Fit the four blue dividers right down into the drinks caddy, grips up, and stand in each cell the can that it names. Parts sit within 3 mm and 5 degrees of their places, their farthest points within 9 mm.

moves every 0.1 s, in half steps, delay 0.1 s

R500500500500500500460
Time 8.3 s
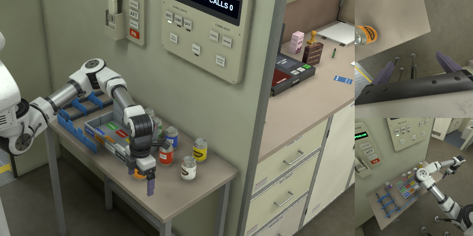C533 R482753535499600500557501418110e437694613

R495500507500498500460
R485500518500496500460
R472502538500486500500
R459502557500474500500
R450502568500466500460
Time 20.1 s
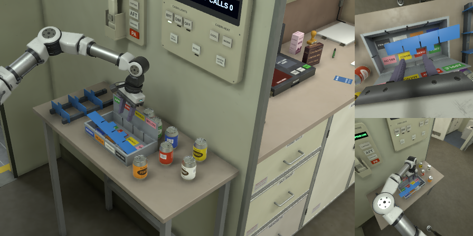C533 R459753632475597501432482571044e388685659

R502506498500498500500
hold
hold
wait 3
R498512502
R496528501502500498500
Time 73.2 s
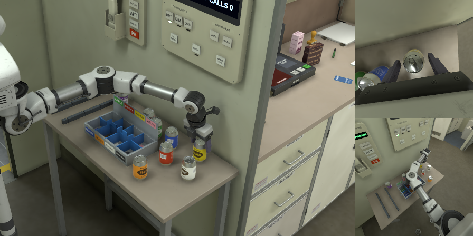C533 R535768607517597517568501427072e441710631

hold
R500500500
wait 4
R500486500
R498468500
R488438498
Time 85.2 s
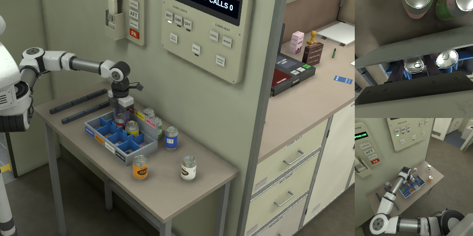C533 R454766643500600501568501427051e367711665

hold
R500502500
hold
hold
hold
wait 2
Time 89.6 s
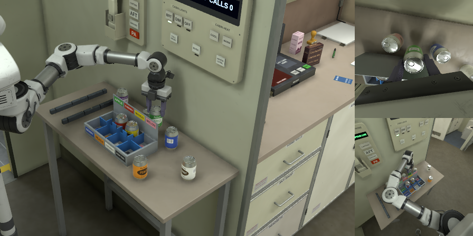C533 R490751641500600501590501457051e402700658

R473404508500492500500
R449414515500492500500
R428428522500492500500
R409450529500492502500
R396470532500492502500
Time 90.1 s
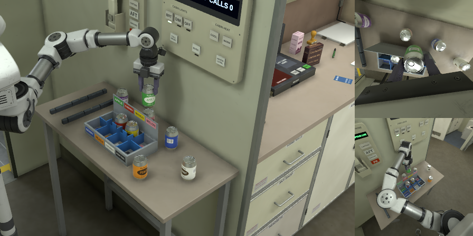C533 R480728644500600501593500463051e393689658

R390484533500492502500
R388492534500492500500
R392508533500492500500
R405526529498492502500e399512498
R434552521498494502500e424502491
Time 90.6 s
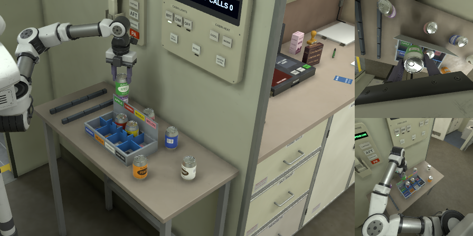C533 R452724652500600501595500470051e366689661

R462572513500494502500
R483580506500494500500
R493576503500494500500
R500560502
R500542500
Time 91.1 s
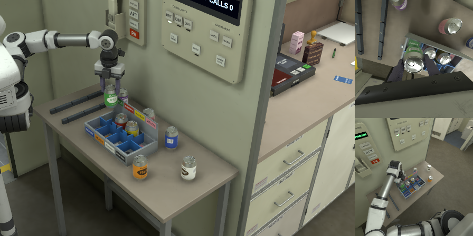C533 R443741656499600500597501475051e354694661

R500522498
R500508500
R500500500
hold
hold
R500510500
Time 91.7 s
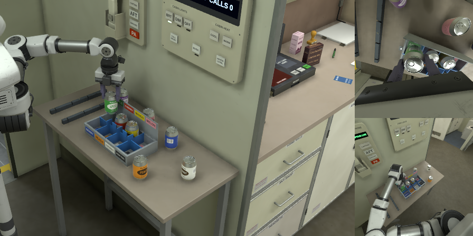C533 R443747656499600500597501476051e353697662

R500522500
R500542500
R498554502
R498562500
R500560500
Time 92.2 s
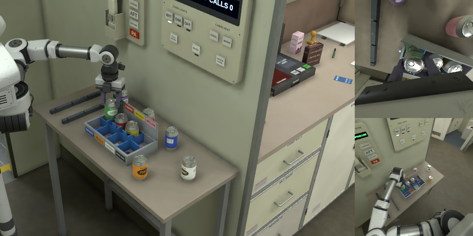C533 R442757656499600500597501476051e353701662

R500546500
R500532500500500500510
R500516500
R500508500
hold
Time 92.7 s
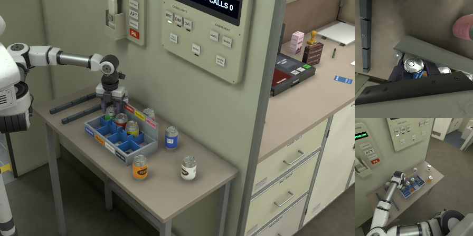C533 R442766656499600500597501476051e353706663

hold
hold
hold
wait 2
R500488500
R500472500
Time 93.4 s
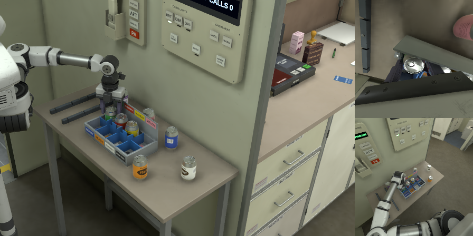C533 R442766656499600500597501476061e353706663

R500446500500502498500
R502428500500506498511
R512416502504514499500
R526418502506524499500
R550432501507528497500
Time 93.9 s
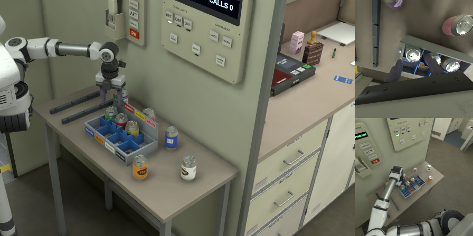C533 R444750656501600502595500469067e353699662

R572454502507530497500
R588486505507532497500
R596514506507532497500
R600534506507532495500
R598546504507532495500
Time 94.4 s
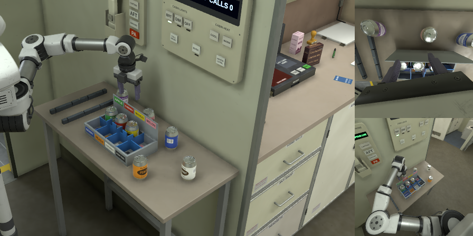C533 R464744657504600507583500444072e370696663

R584554504507530495500
R566558503507528495500
R540550504505518497500
R518538503
R504520501
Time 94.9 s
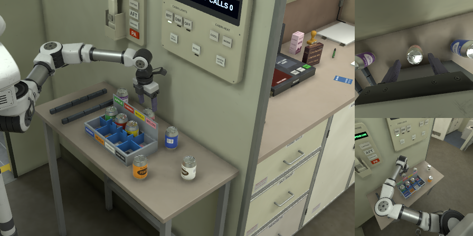C533 R482757658509599510568501427072e386703663

hold
hold
hold
hold
R500508500
R500518500
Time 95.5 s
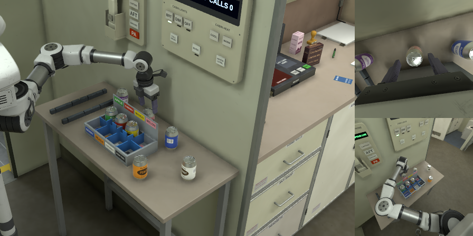C533 R482759658510599510569501427072e387704663

R498530498502502500500
R498536498
R500534500500500500500
R500524502500500500470
R500514500
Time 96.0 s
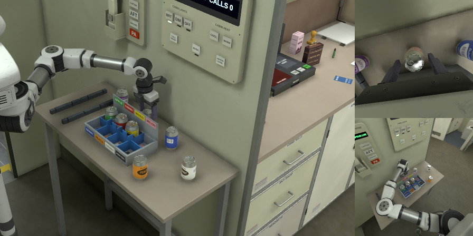C533 R482766657509599510568501427072e386707664

R500506500
hold
hold
hold
hold
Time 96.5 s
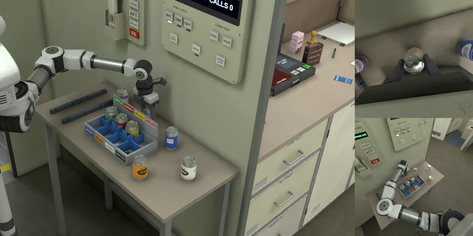C533 R482767657510599511568501427051e386708664

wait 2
R500486500
R500470500
R500442498500506500500
R500422498500514500500
R501410496500518500500
R499410492500518500500
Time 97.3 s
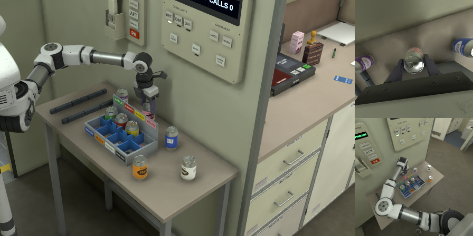C533 R482757657510599510564501424051e386703663

R499410478500520500500
R497412463500520500500
R498420443500522500500
R496430427500522500500
R495442410498522500500
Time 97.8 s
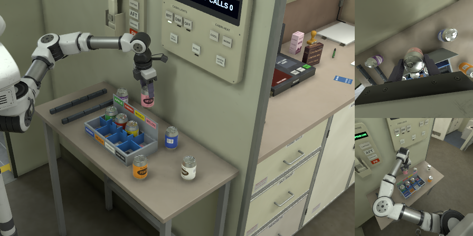C533 R481735650512599508550501413051e387692661

R494450404498522500500
R494462402500522502500
R494476404500522502500
R496510419500520500500
R496542443498518500500
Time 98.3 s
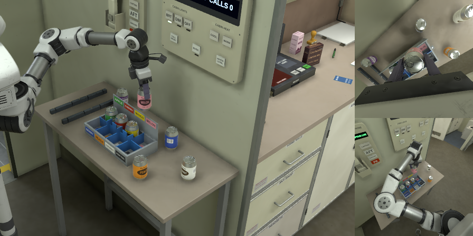C533 R479723626513599505531501405051e391686657

R498564469498516500500
R500572488500516500500
R499572496500516500500
R498568500500514500500
R500554500500508500500
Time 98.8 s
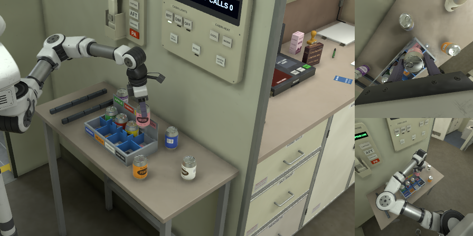C533 R479738617513599503517501401051e393694659

R500538500500504500500
R500520500
hold
hold
hold
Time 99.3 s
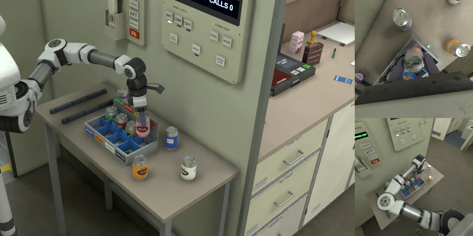C533 R479747617513599502512501401051e393698661

hold
R500508500
R500522500
R498542500
R498556500
R500562500
R500558500
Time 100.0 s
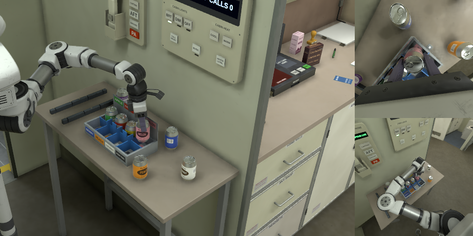C533 R479755618513599502512501401051e393702662

R500546500
R500532500500500500510
R500518500
hold
R498502500
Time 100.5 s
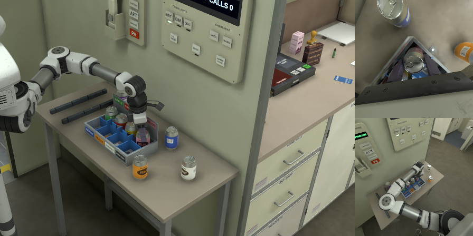C533 R479766618513599502512501401051e393707662

hold
hold
hold
R500484500
R500464498
R502438498
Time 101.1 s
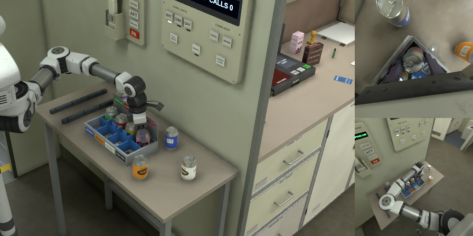C533 R479765617513599502512501401061e393707662

R505418493500498502511
R513410478499496504500
R524418457499496506500
R540446433499496506500
R555472415497496506500
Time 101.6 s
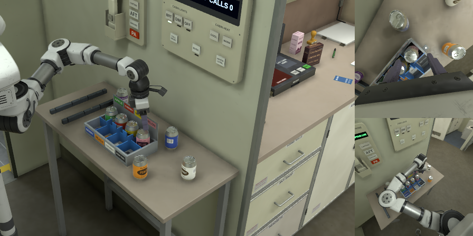C533 R481746613511599502514501401072e398696659

R568494409497496506500
R579506414499496506500
R588514426499496506500
R594518437499494506500
R599522446499494504500
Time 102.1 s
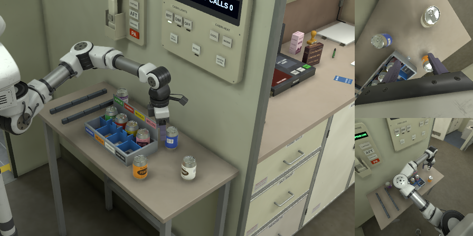C533 R499743591505600502518501402072e424693644

R600528452499496504500
R586544462499496504500
R565560473499496504500
R536558487
R517544496
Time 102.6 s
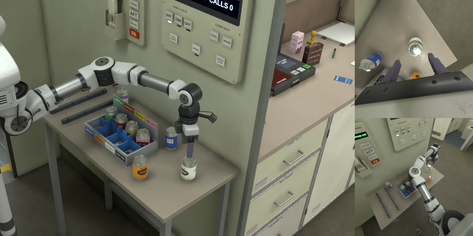C533 R521753579499600501522501402072e444699625

R504524501
hold
hold
hold
hold
R502508502
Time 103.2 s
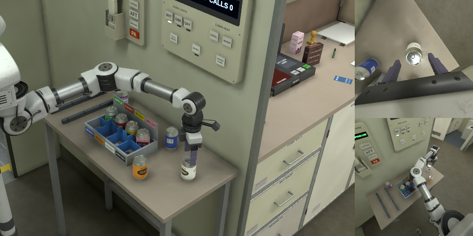C533 R523759579500600501522501403072e445703624

R502518502
R500530500
R500538500
R500534500
R500524500500498500470
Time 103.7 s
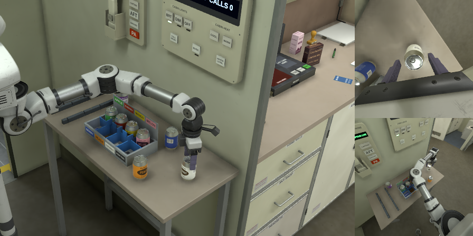C533 R524765579500600501522501403072e446705624

R500514500
hold
hold
hold
R500500500
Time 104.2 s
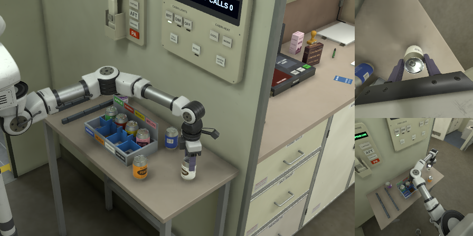C533 R524768579500600501523501403051e446707624

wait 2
R500486500
R496468501
R484440512500494500500
R466422523500488500500
R444422538500484500500
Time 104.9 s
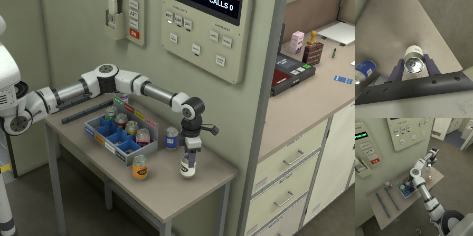C533 R522762580500600501525501403051e445704625

R426434548498482500500
R417442557500482502500
R415444556500482502500
R413448556500480502500
R407456555500480502500
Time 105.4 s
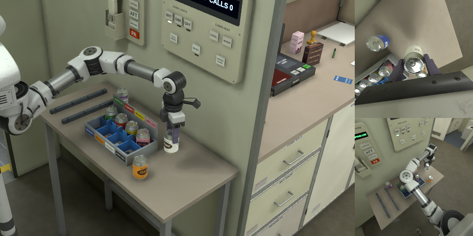C533 R504745592500600501539501408051e429694640

R403466555500482502500
R399478554500482500500
R398488552500480500500
R394494549500480502500
R394498547500482502500
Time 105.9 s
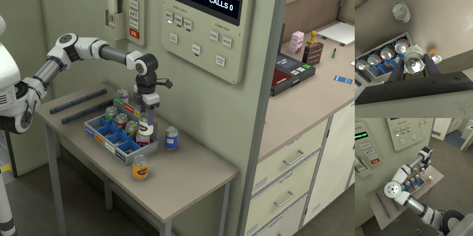C533 R480737606500600501555501416051e404689654

R396504546500482502500
R411524540500482500500
R431542532500484500500
R461548519
R485538508500496502500
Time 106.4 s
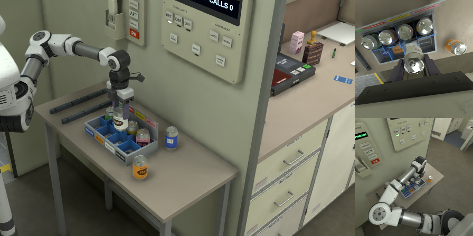C533 R456742617500600501567501426051e378692662

R496522501
hold
R500498500
hold
hold
hold
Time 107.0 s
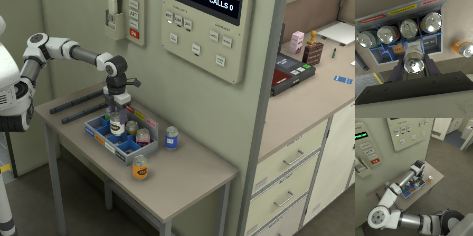C533 R454747618499600501568501427051e376694662

R500508500
R500522500
R500542500
R500556502498500500500
R500562502
R500558500
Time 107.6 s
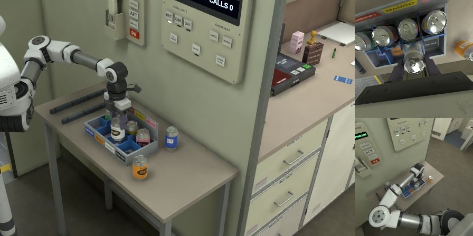C533 R454755618499600501568501427051e376698663

R500546498
R500532500500500500510
R500518500
hold
hold
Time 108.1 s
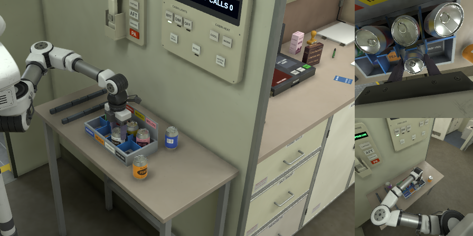C533 R454766619499600500568501427051e377703664

R500502500
hold
hold
R500500500
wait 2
R500488500
R500470500
